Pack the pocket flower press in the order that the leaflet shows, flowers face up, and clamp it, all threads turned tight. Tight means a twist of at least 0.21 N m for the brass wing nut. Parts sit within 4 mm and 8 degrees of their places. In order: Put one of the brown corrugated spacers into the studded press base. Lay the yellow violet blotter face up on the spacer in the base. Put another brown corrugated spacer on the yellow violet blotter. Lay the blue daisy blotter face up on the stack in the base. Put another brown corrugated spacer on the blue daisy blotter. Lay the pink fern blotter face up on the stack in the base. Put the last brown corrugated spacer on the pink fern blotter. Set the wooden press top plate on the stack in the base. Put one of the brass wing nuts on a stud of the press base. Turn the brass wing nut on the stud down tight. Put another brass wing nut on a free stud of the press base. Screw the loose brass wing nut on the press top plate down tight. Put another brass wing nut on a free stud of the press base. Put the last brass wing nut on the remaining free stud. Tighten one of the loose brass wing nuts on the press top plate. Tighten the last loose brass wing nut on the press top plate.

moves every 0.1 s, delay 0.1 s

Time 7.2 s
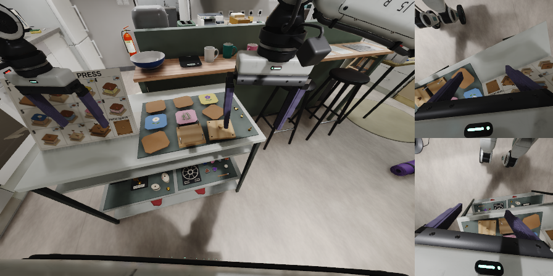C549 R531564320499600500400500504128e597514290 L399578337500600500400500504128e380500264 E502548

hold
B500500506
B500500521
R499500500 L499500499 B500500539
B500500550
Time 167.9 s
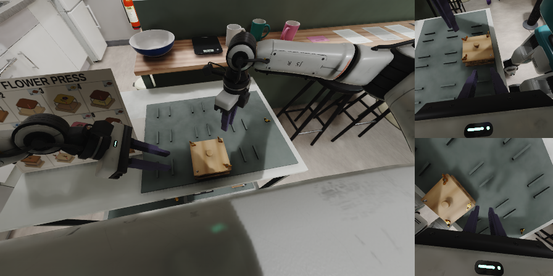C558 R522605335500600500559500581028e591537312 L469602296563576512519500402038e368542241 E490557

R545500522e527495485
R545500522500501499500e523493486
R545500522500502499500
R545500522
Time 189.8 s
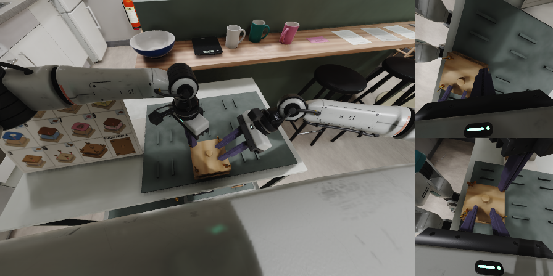C558 R511614310435575488482500598038e621551286 L487613319500600500439500580002e417534293 E490557

hold
L501501501499501500500
hold
hold
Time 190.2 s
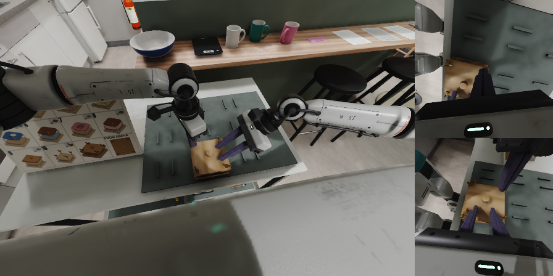C558 R511614310435575488482500598038e621551286 L487613319500600500448500585002e418534293 E490557

L500501501500500500536
hold
hold
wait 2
L500502501
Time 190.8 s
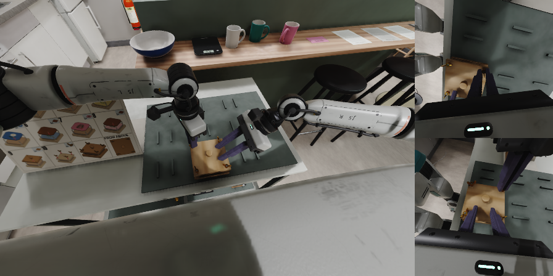C558 R511614310435575488482500598038e621551286 L487613319500600500448500585021e417534293 E490557

L500501501500496500500
L500501501500477500500
L500500501500457500500e500498500
L500501501499447500500
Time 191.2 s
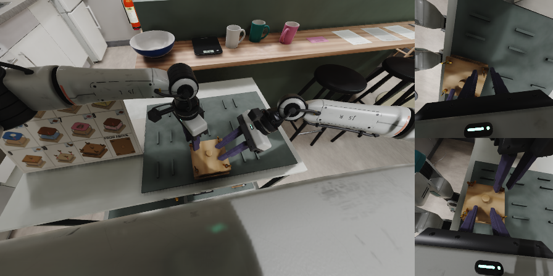C558 R511614309435575488482500598038e621551286 L487613319500600500436500577038e417534293 E490557

L500501501500445500500
L500501500500445500500
L500500501500445500500
L500500501500445500500
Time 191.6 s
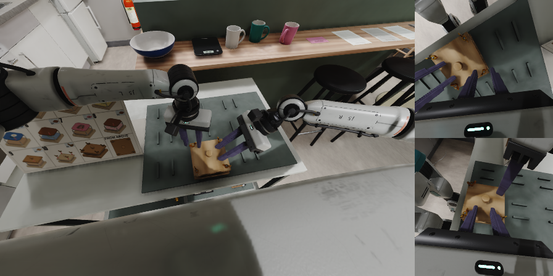C558 R511615309435575488482500598038e621551286 L487614319500600500400500506038e417534293 E490557

L500500501500445500500e500499500
L500501501500445500500
L500501501500445500500
L500501501500445500500
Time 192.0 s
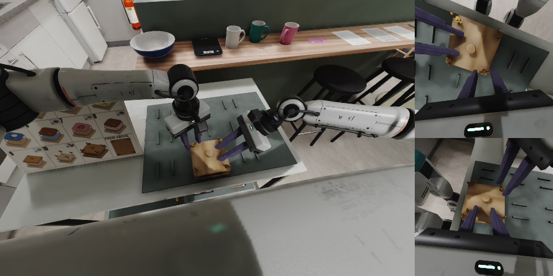C558 R511615310435575488482500598038e621551286 L487614319500600500428500430038e417535293 E490557

L500500501500445500500
L500500501500445500500e499498500
Re498504502 L500500501500445500500
L501500501500445500500
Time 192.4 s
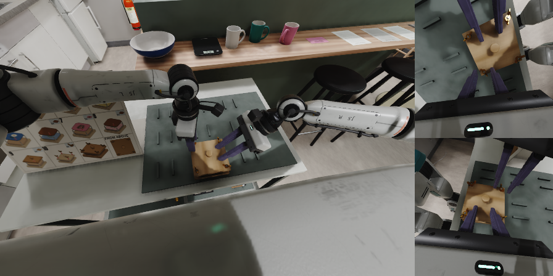C558 R511614310435575488482500598038e621551286 L487613319500600500504500400038e417534293 E490557

L500500501500445500500
L500501500500445500500
L500501501500445500500
L500501501500445500500
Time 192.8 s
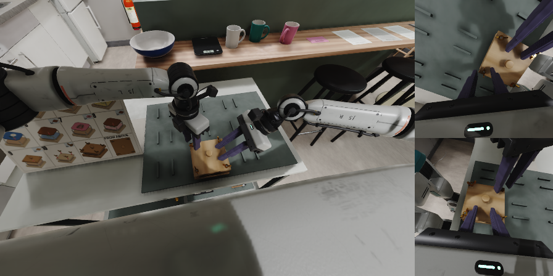C558 R511614310435575488482500598038e621550286 L487613319500600500577500436038e417534293 E490557

L500501501500445500500
L500501501500445500500
L500501501500445500500
L500500501500445500500
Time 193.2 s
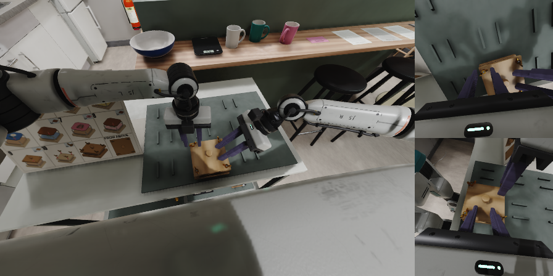C558 R511614309435575488482500598038e621550286 L487613319500600500599500514038e417536293 E490557

L500500501500445500500
L500501501499445500500
L500501500499445500469
L500501501500445501500
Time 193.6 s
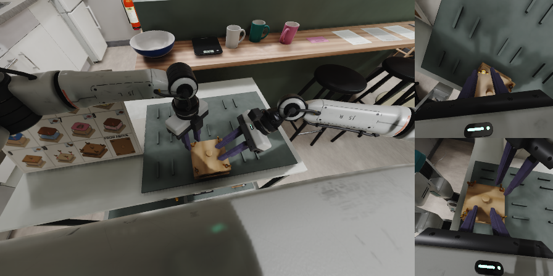C558 R511614310435575488482500598038e621550286 L487613319500600500556500583038e417537292 E490557

L500501501500448501500
L500501501500468500500
L500500501500489500500
L500500501500498500497
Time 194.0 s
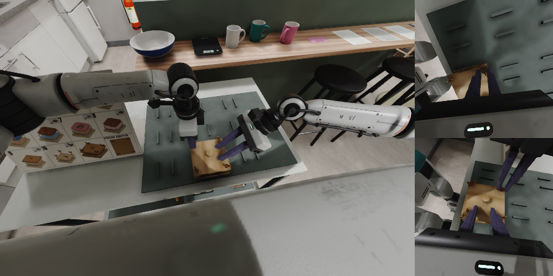C558 R511614310435575488482500598038e621550286 L487613319500600500490500600008e417538292 E490557

hold
hold
hold
hold
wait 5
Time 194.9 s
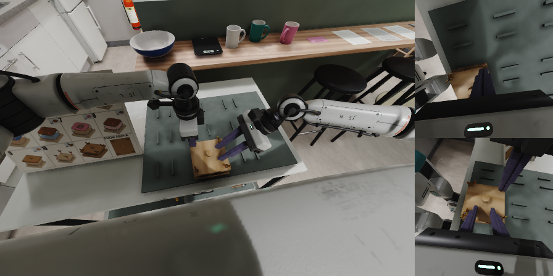C558 R511614310435575488482500598038e621550286 L487613319500600500489500599003e417538292 E490557

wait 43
L500500501500520500497
L500500501500540500500
L500500501500546500500e499495500
L500500501500546500504
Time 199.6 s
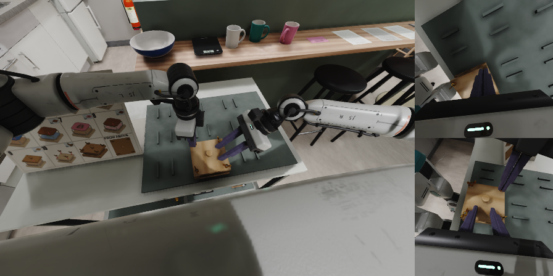C558 R511614310435575488482500598038e621550286 L487613319500600500518500598003e417538292 E490557

L500500501500547500500
L500501501500547500500
R502512499 L500501502500547500500
L500501502500544500500
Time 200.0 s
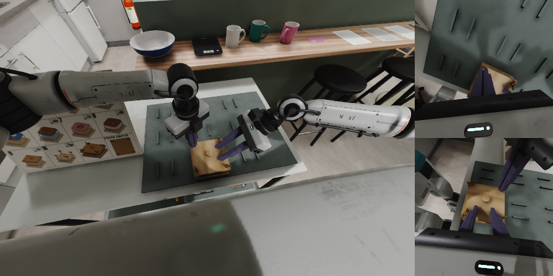C558 R511614310435575488482500598038e621550286 L487613318500600500577500564002e417536292 E490557

L500501502500528500500
hold
hold
hold
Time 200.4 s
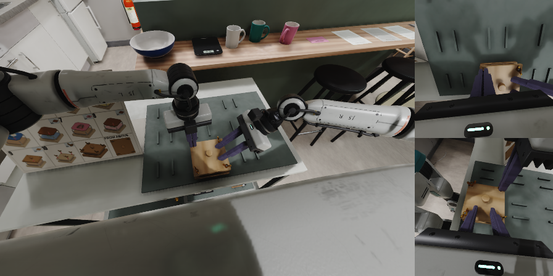C558 R511614310435575488482500598038e621550286 L487613319500600500596500527002e417536293 E490557

L501501502500517500500
L501501502500534500500
L501501502500541499500
L501501502500539499500
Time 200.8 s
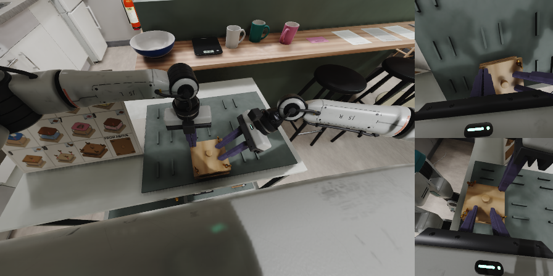C558 R511614310435575488482500598038e621550286 L487613319499600500600501502002e417536293 E490557

L501501502500524500500
L501501502500509500500
hold
hold
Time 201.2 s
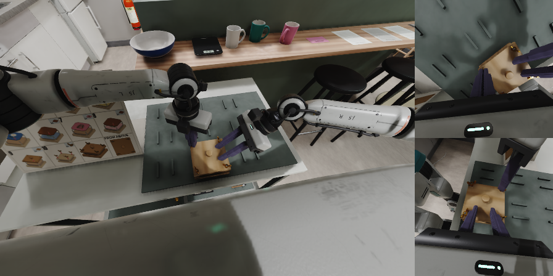C558 R511614310435575488482500598038e621550286 L487613319499600500594501466002e417536293 E490557

L501501502500523499500
L501501502500542499500
L501501501500532500500
hold
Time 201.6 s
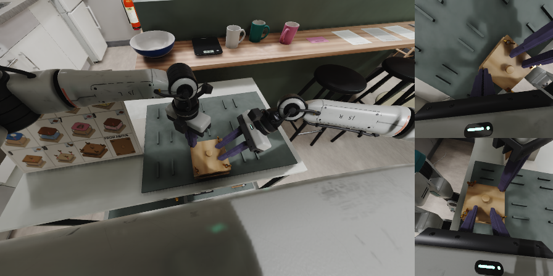C558 R511614310435575488482500598038e621550286 L487613319500600500579500438002e417536293 E490557

hold
hold
L501501501500524499500
L501501501499543499500
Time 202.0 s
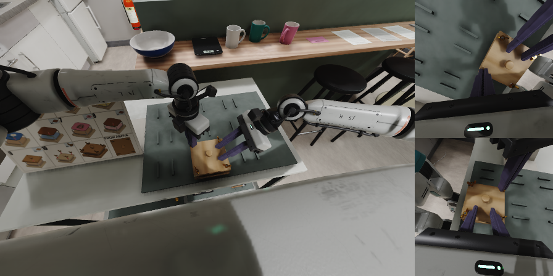C558 R511614310435575488482500598038e621550286 L487613319500600500572501431002e417535293 E490557

L501501501500532500500
L501501501500512500500
hold
hold
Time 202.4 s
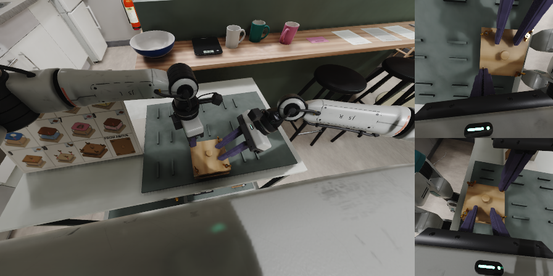C558 R511614310435575488482500598038e621550286 L487613319500600500538500407002e417535293 E490557

L501501501500523500500
L501501501500543500500
L501501501500532500500
L501501501499512500500
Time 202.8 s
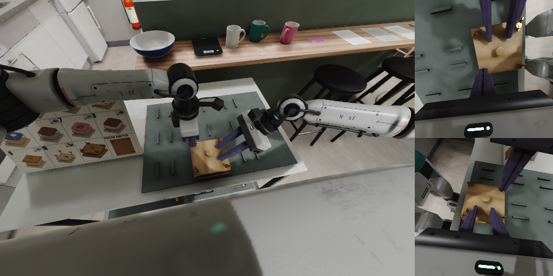C558 R511614310435575488482500598038e621550286 L487613319500600500507500400002e417535293 E490557

hold
hold
L501501501500525499490
L501501501500544499500e499495500
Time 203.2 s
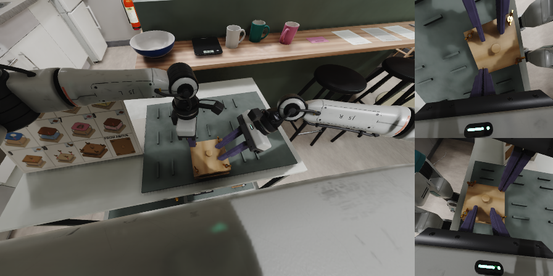C558 R511614310435575488482500598038e621550286 L487613319500600500498500400003e417535293 E490557

L501501501500533500500
L500501501500514500500
L500501501500506500500
hold
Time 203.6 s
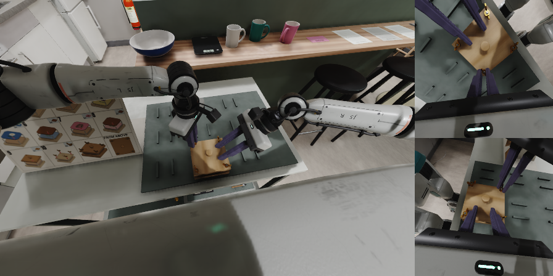C558 R511613310435575488482500598038e621550286 L487612319500600500460500408012e417533293 E490557

hold
hold
L500501501500504500528
hold
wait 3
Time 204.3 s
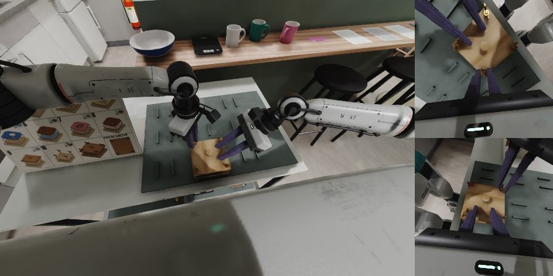C558 R511613310435575488482500598038e621550286 L487612319500600500458500409029e417533293 E490557

hold
hold
hold
L499495501
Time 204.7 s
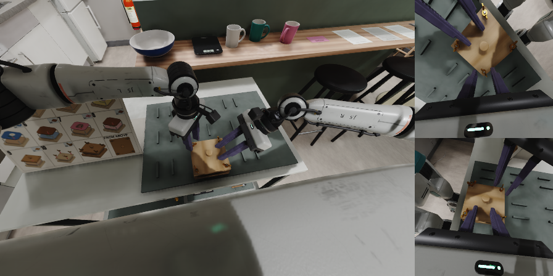C558 R511613310435575488482500598038e621550286 L487613319500600500456500410040e417533293 E490557

L500489500500498500500
L500484497500490500500
L501484493500480500497
L502490490499468500500
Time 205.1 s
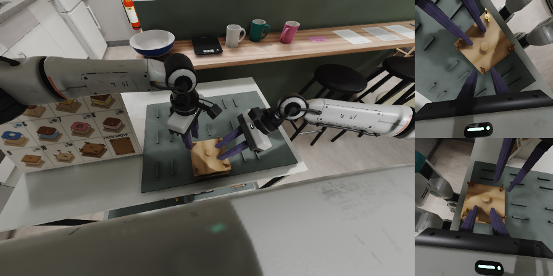C558 R511613310435575488482500598038e621550286 L487607318500600500466500406040e417531293 E490557

L503497487499459500500
L503500485500455500500
L502501484500454500500
L502501485499454500500
